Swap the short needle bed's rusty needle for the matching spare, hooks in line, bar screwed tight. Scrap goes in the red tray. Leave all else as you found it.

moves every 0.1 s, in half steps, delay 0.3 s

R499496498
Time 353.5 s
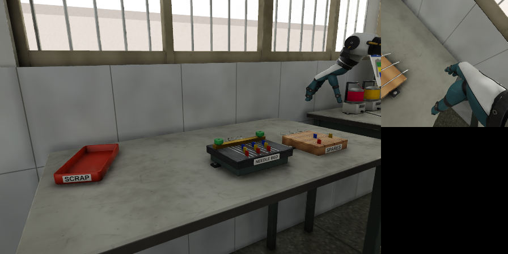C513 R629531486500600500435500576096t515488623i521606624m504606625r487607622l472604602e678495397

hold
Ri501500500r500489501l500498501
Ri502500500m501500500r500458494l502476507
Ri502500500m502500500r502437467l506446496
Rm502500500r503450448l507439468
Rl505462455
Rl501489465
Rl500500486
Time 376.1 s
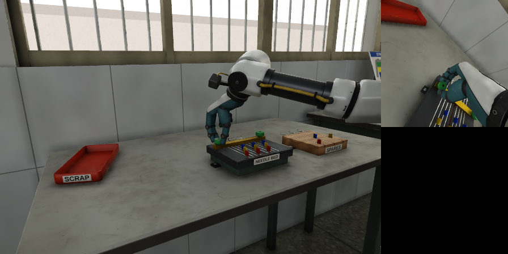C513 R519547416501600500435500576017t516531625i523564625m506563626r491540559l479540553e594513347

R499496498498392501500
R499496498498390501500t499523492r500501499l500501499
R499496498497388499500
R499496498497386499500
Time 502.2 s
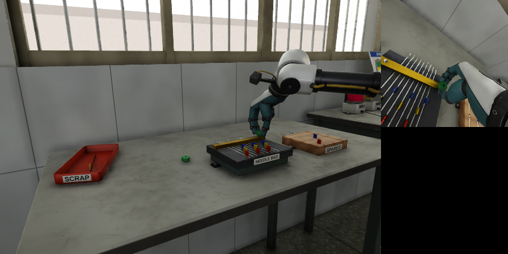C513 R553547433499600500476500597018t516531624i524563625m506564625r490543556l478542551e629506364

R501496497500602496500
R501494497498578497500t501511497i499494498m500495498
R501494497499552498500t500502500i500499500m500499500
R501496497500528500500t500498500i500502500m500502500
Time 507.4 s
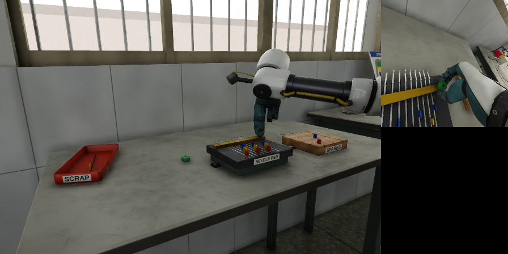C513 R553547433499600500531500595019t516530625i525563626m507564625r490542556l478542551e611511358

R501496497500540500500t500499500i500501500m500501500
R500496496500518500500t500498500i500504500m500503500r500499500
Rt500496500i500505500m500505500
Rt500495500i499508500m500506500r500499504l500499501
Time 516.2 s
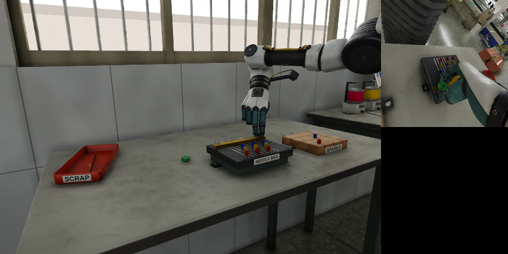C513 R553547433500600500460500408019t515529624i524563625m506563625r490540564l478539557e601488391

R503496496501540502500r500500497l500500498
R501496497503564501500t503519494r500500497l500500498
R503496498502586499500
R503496498500600500500r499501498l500501498
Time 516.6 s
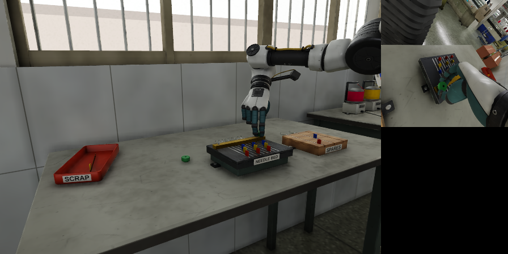C513 R553547433500600500452500412018t515529624i524563625m506562625r491540561l479540555e603489391

R503496496501600502500
R503496496501594502500
R501496497501586502500t504518494i498491497m500491496r500501499l500501499
R501496497501584502500
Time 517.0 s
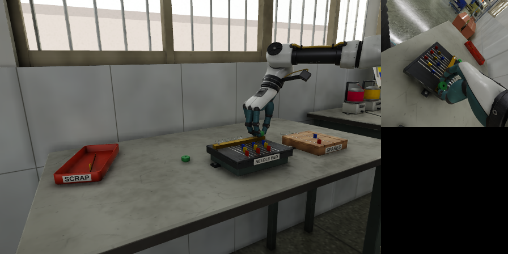C513 R553547433501600501411501455018t515530624i524563625m506563625r490541558l479540552e624488390

R500496496501580502500
R500496496501580502500i498490497r500501499
R500496496500584500500
R500496496500590500500
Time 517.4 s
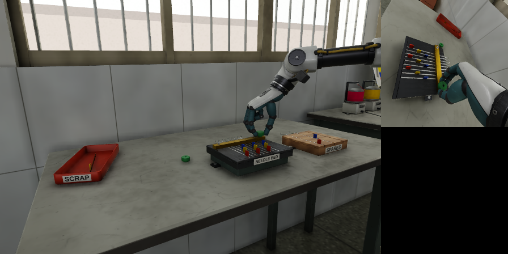C513 R553547433501600500401501513018t516530624i524564625m506563625r490542557l478541551e640485386

R499496498502596499500
R499496498502604499500
R499496498502616499500
R499496498502620499500
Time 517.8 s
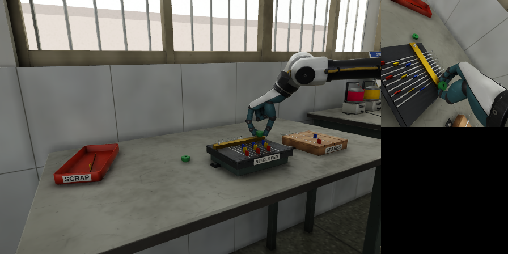C513 R553547433500600499420500559018t516531624i524564625m507563625r490542556l478542551e641494376

R499496498502622499500
R499496498501620497500
R499496498501618497500
R499496498501604497500
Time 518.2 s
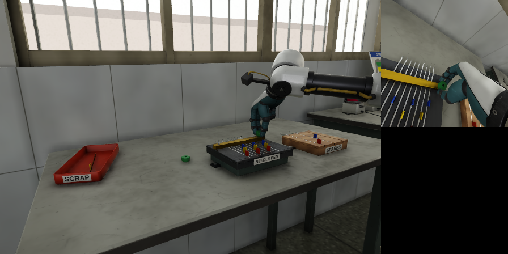C513 R553547433499600500493500600018t517530624i524564625m507563625r490542556l478542551e623509361

R499494498501584497500t500512497i498493498m499494498r500501500
R502494499499560498500t500504499i500498499m500498499r500501500
R502494499500534500500t500499500i500502500m500501500r500499500
R501496497500506500500t501497500i500504500m501504500r500499500
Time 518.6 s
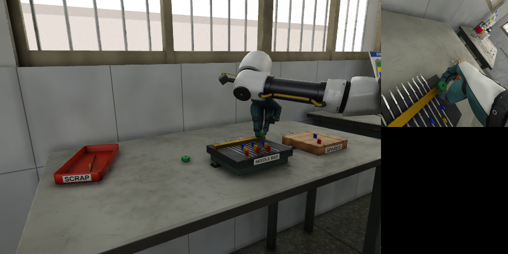C513 R553548433500600500564500577018t517530624i524564625m507562625r490542556l478542551e599510359

R501496497500482500500t501497500i500505500m500505500
R501496497500454500500
R501496497500428500500t500498500m500503500r500499502l500499501
R501496497500404500500t499499500i500501500r500497503l500499504
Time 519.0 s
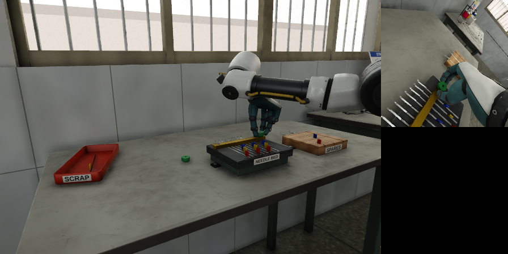C513 R553547433500600500577500564024t517527624i524566625m507565625r490542556l478542551e591508361

R501496497502390499500t498499500m500502500r500499506l500499503
R501496497502382499500l501499505
R501496497500380500500r500500503l501499504
R499496498498378501500r500500502l501499504
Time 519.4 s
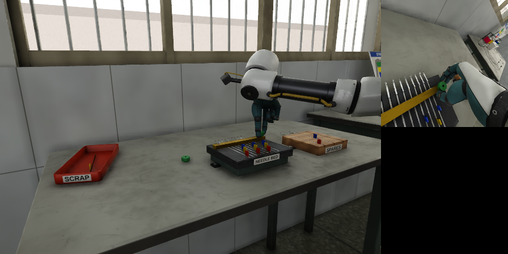C513 R553547433500600500543500590029t517525624i524569625m507569625r490540558l478541553e603511358

R499496498499384503500r500500502l500500502
R498496497499392503500r500500502
R498496497499402503500r500500502l500500501
R497496499498410501500
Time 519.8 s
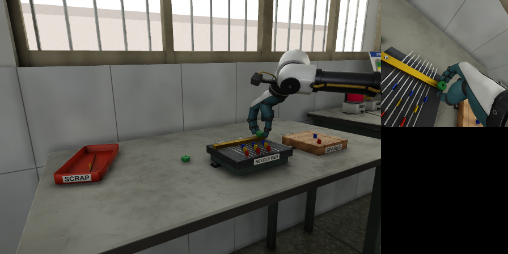C513 R553547433501600500452500588030t515524624i524569625m506570625r490540563l479539558e629506365

R498496501500418500500
R498496501500420500500
R500498500498420501500
R498496501498420501500
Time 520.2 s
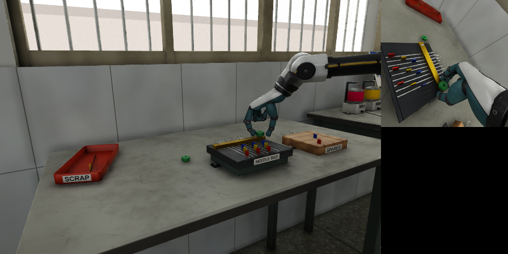C513 R553547432501600500408501538030t515524624i524569625m506570625r490540566l479539560e642491379

R497494499498418501500
R497496499500412500500
R499496498500402500500
R499496498500398500500
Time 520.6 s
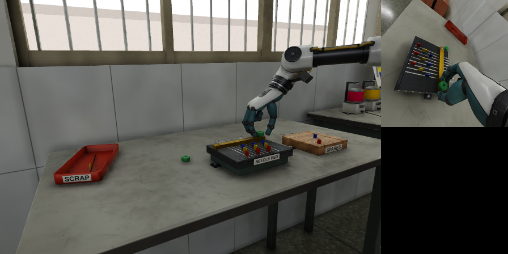C513 R553548433501600501400501491030t515524624i524569625m506570625r490540566l479539560e637485387

R498496497499406498500
R498496497499424498500t500509500i500490500m500490500
R500496496499448498500t500503500i499499500m500499500
Rt500502500i499498500m500498500
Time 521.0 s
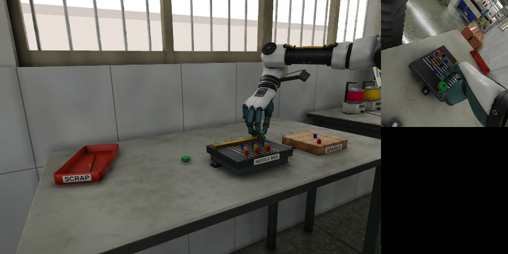C513 R553547433499600501427500432030t515524624i524569625m506570625r490540566l479539560e618488390

R503496496501502497500t499502500i499499500m500499500
R503496496502528499500t500510498i500494499m500494499r500500499l500500499
R502498499502554499500t501517495i499491498m499492497r500500497l500500497
R502498499502576499500t502521493i499490497m499491496l501500497
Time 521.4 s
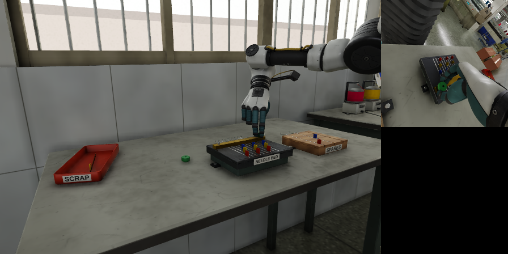C513 R553547433500600500458499409025t516527625i523566625m507566625r490540566l479539560e602488391

R502496499502594499500r500500497
R501496497501602502500i498490497m500490497r500500497l501501498
R501496497501596502500t502518494i498490497l500500498
R501496497501586502500r500500497l500500498
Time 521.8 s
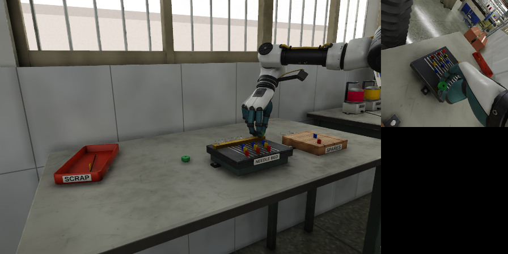C513 R553547433501600501425501434019t515530624i524563625m506564625r490540563l479539557e615489390

R501498497500584500500r500500497l500500498
R501498497500582500500
R499496498503580501500r499501498l500501498
R501496497503582501500
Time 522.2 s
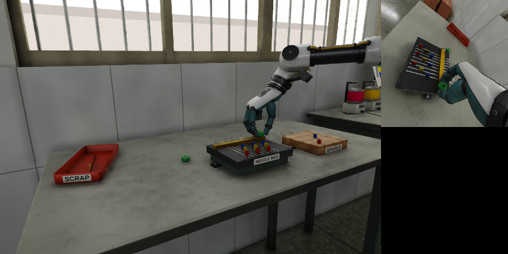C513 R553547433501600500401501486018t515530624i523563625m506564625r491540560l479539555e636485388

R501496497502588499500
R499496498502592499500m499489496r500501499l500501499
R500496500502600499500
R502496499502610499500
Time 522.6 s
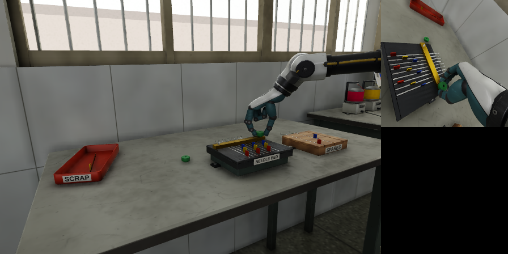C513 R553547433500600500412500547018t514530624i523563625m506564625r490540557l478541552e642489380

R502498499501620497500t503518495r500502499l500501499
R502496499501620497500
R502496499500622496500
R501496497501622497500
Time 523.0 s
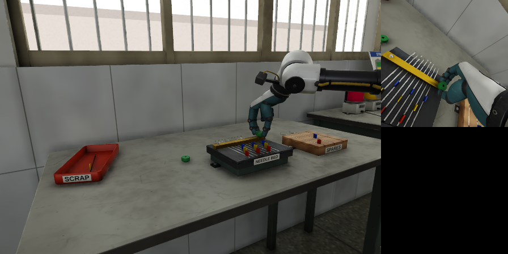C513 R553547433498600500464500593018t515530624i524563625m506564625r490541557l478542552e632504366

R501496497501610497500
R501496497501594497500t501517494i499491497m500492496
R501496497499568498500t500508498i499496499m500496499
R501496497500544500500t500499500i500501500m500501500
